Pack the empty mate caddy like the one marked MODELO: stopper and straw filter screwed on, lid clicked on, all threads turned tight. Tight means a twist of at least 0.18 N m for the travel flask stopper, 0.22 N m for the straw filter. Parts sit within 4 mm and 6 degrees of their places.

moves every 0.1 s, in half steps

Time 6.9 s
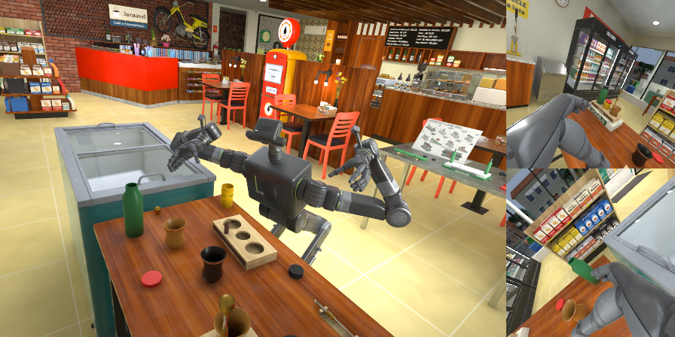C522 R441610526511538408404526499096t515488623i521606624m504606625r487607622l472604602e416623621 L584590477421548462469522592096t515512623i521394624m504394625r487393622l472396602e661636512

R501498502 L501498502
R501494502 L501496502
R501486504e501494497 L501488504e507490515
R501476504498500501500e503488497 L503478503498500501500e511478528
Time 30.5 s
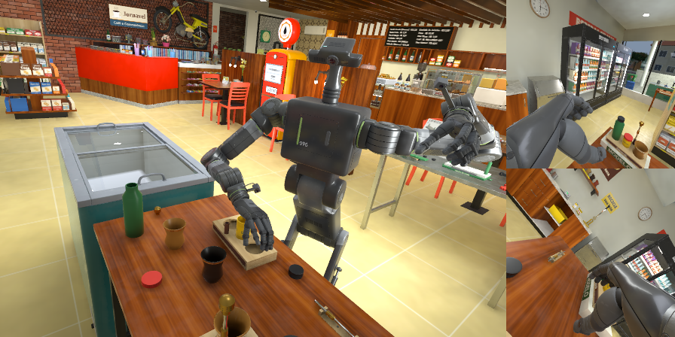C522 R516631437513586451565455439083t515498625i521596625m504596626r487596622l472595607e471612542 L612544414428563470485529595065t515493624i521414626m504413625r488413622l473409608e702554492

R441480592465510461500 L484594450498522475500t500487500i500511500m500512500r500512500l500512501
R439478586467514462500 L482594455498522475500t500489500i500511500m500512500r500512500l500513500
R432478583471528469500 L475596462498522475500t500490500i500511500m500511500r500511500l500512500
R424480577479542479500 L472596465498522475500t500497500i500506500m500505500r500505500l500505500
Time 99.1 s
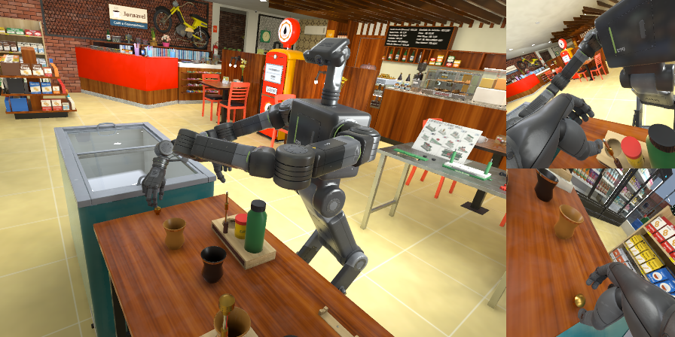C522 R415654522500600500484500401046t515516624i523577626m506577625r490540566l478539559e477594593 L486598481538589525487532406044t515482625i521423625m504423625r487423622l472421609e534561421

L485516478504468459500e495548510
R503496501 L488528481504468459500e499550509
L491542486502468460500e502554508
L494556489502468460500e509562508
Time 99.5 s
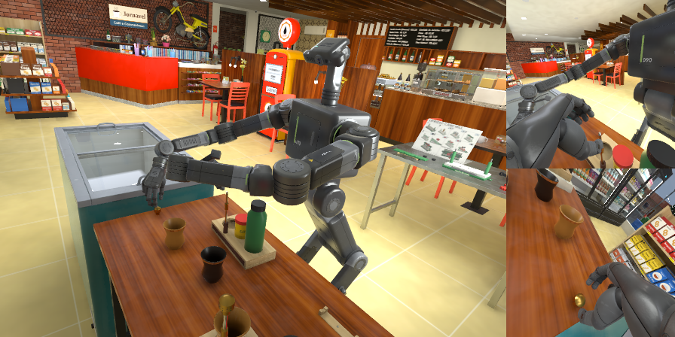C522 R415654523500600500484500401046t515516624i523577626m506577625r490540566l478539559e477594593 L484605478556574538520532407044t515482625i521423625m504423625r487423622l472421609e534572422

L498570494503468457500e512570511
L501578496503468457500e514570512
L501578496504468459500e517568514
L501578496504468459500e519564515
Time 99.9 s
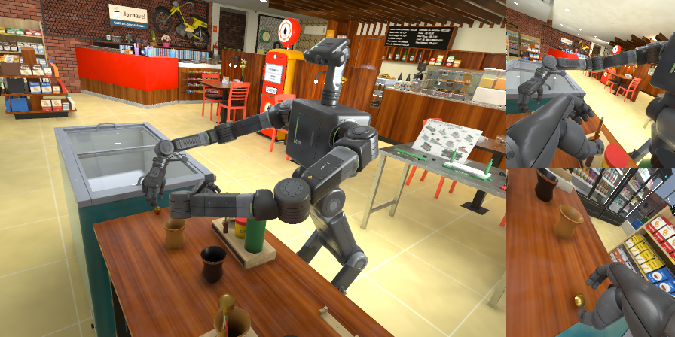C522 R415654523500600500484500401046t515516624i523577626m506577625r490540566l478539559e477594593 L484621478565553555551523417044t515482625i521423625m504423625r487423622l472421609e537587424

L503580497503468457500e520560517
L507576502502470460500e526558515
L513568507501472464500
L516548512501480477500
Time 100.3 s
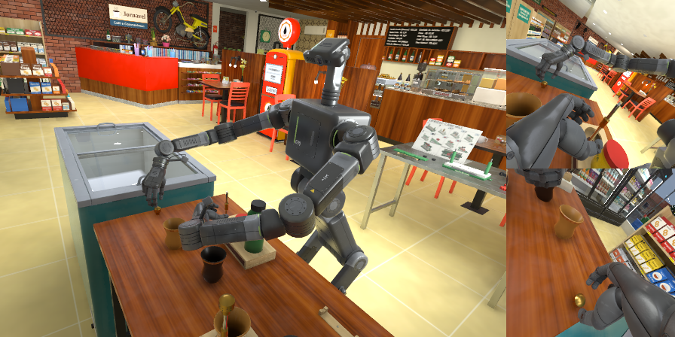C522 R415654523500600500484500401046t515516624i523577626m506577625r490540566l478539559e477594593 L485636479564533569572506430044t515482625i521423625m504423625r487423622l472421609e543599427

L520522517501490489500
L516504516
L509498508500500500500
L503496501500500500500
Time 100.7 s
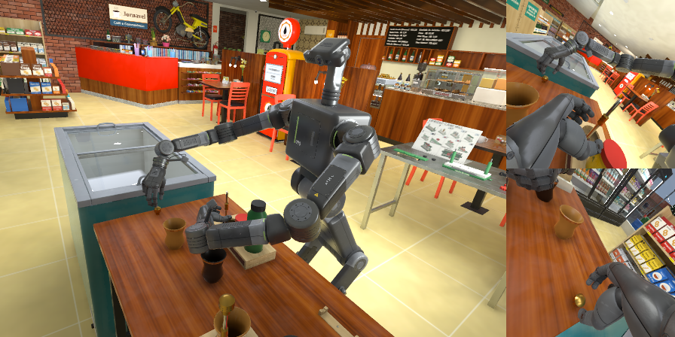C522 R415654523500600500484500401046t515516624i523577626m506577625r490540566l478539559e477594593 L487637482563531571573505432044t515482625i521423625m504423625r487423622l472421609e547602425

hold
L502498499
R502510499
R502526499
R502536499
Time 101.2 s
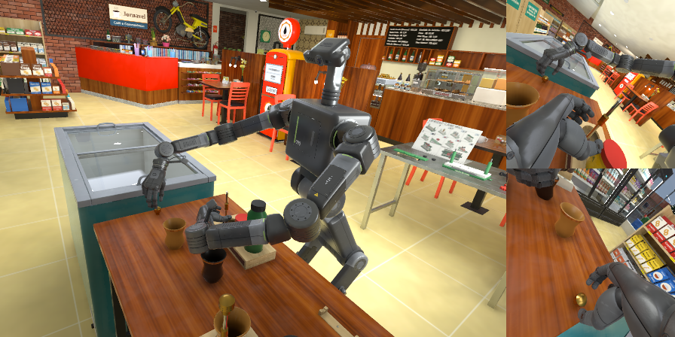C522 R415657523500600500484500401046t515516624i523577626m506577625r490540566l478539559e477596592 L487637482563531571573505432044t515482625i521423625m504423625r487423622l472421609e547602425

R502534499503500501500
R502528499
R502520499
R503512501
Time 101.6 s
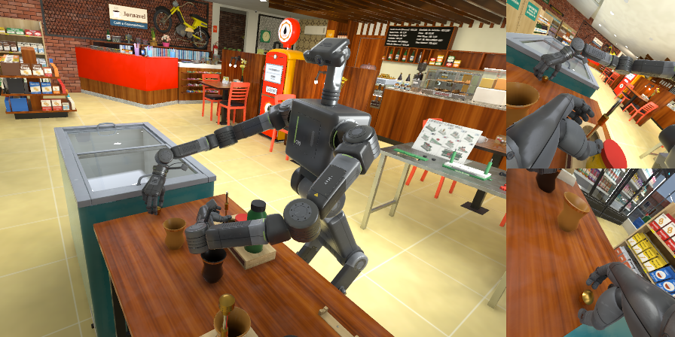C522 R414664523500600501484501401046t515516624i523577626m506577625r490540566l478539559e478598589 L487638482564531571573505432044t515482625i521423625m504423625r487423622l472421609e547602425

hold
hold
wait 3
R501496502
hold
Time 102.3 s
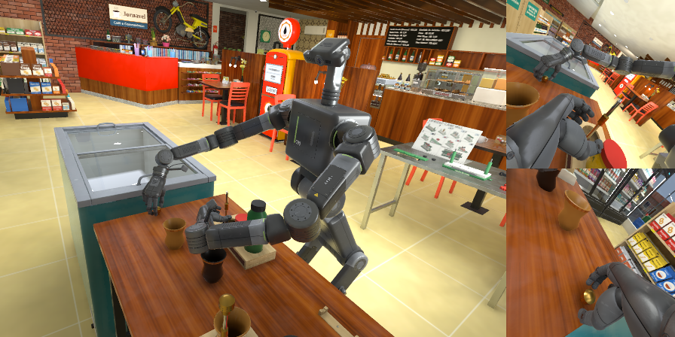C522 R414665523500600501484501401046t515516624i523577626m506577625r490540566l478539559e478598588 L487637482564531571573505432044t515482625i521423625m504423625r487423622l472421609e547602425

R502496499
R502496499
hold
Rt500501500i500498500m500499500
Rt500507500i500493500m500493500
Rt500512500i500488500m500488500
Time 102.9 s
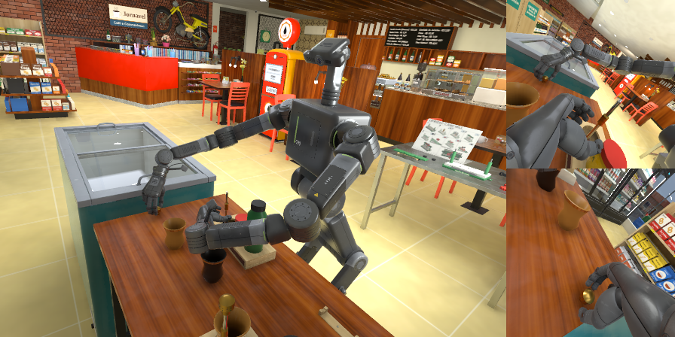C522 R414664523500600501484501401038t515520624i523572626m506573625r490540566l478539559e478598588 L487637482564531571573505432044t515482625i521423625m504423625r487423622l472421609e547602425

Rt500511500i500487500m500488500
Rt500510500i500494500
Rt500498500m500494500
Rt501508498i499494498m500496498
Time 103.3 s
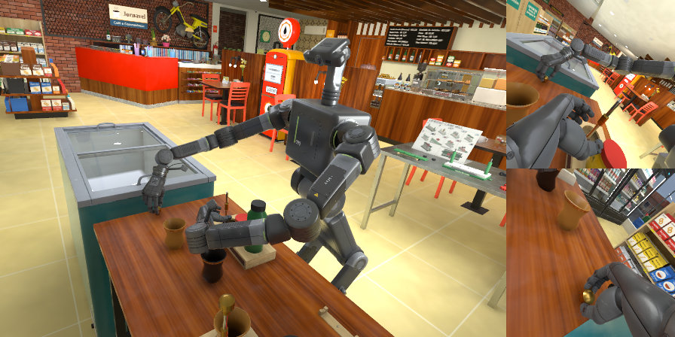C522 R414664523500600501484501401024t515525625i524565626m506563626r490540566l478539559e478598588 L487637482564531571573505432044t515482625i521423625m504423625r487423622l472421609e547602425

Rt502521493i498487496m500491495r500500497l501501498
Rt502526491i498487496m500491495
Rt502526492i498486496m499490496r500500497l501501497
Rt502524492r500500497
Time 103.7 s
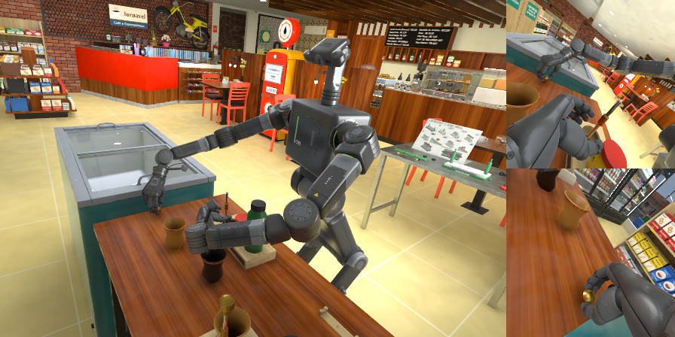C522 R414664523500600501484501401021t515528624i523564626m506563625r490540563l479540556e478598588 L487637482564531571573505432044t515482625i521423625m504423625r487423622l472421609e547602425

Rr500500497l500500498
Rr500500497l500500498
hold
Rr500501497l500501498
R502488499
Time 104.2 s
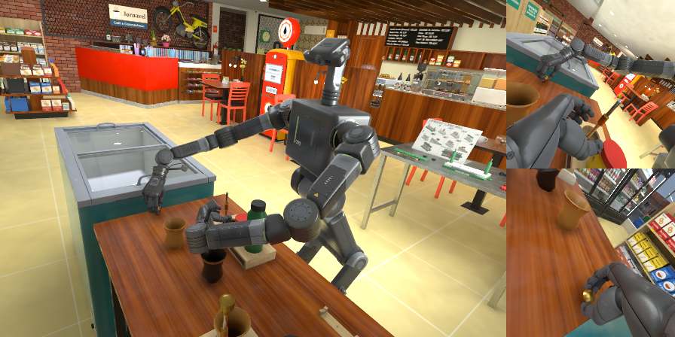C522 R414664523500600501484501401020t515528624i523564626m505563625r490540559l478540554e478598588 L487637482564531571573505432044t515482625i521423625m504423625r487423622l472421609e547602425

R504474499
R513456496497494503500t502523492r500501498l500501498e495482525
R527444492496482508500
R545442484495468512500
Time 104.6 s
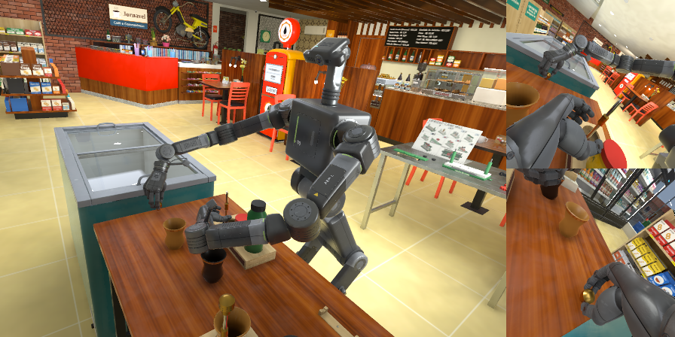C522 R416656522497600499490499401020t515528624i523564626m505563625r490541556l478542551e477595593 L487637482563531571573505432044t515482625i521423625m504423625r487423622l472421609e546602426

R563446474493458517500i498485495r499502499
R573448471491452518500t503526490i498484494m500488495
R573448473493448517500t503530488i498482493m500487494
R571448471494448514500t503532487i497481493m500486494
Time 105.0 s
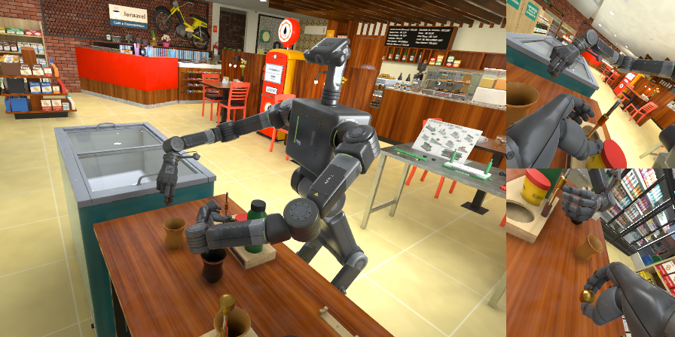C522 R430645516486599491524495403020t515528624i524563626m505563625r490543556l478542551e479594600 L487637482564531571573505432044t515482625i521423625m504423625r487423622l472421609e546602426

R572446469495446512500i497481493
R573446466501446508500t504531487
R573446466504444507500t504531488i498482493
R573446466506444505500e480476464
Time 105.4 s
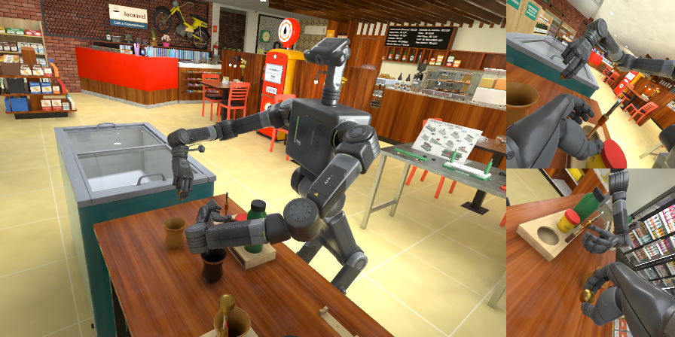C522 R445634508483597484561498421020t514528624i524563626m506563625r489543556l478542551e477592598 L487637482564531571573505432044t515482625i521423625m504423625r487423622l472421609e546602426

R570448469506446505500t504529488e479474460
R570448469504446507500t504528489i496483494m500487495
R572448469505446509500t504526490i496484494m500488495
R570448469506448506500t504528490
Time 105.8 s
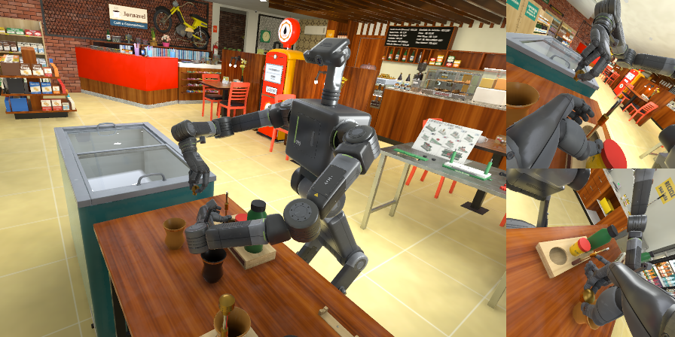C522 R460623502484597481587505452020t515528624i524563626m506563625r489543556l478542551e473587589 L487637482564531571573505432044t515482625i521423625m504423625r487423622l472421609e546602426

R569448467508448504500t503523492i498486495m500490496
R568448468511446501500t502520494i498488496m500492497 L502498499
R566450469514446498500
R566450469517448495500i498487496e496456407
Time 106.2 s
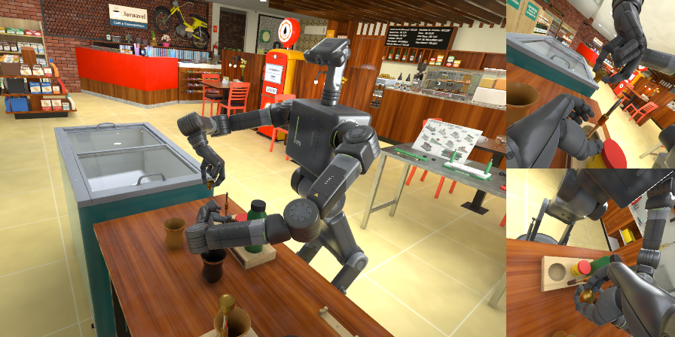C522 R475613495490598483599508490021t515528624i523564626m506563625r489543556l478542551e470581573 L487637482564531571573505432044t515482625i521423625m504423625r487423622l472421609e546602426

R564452469521450493500e500442408
R562454470521452493500e506432406
R558462471519454494500t503522493e513432410
R544484480515466495500m500491496e514446433
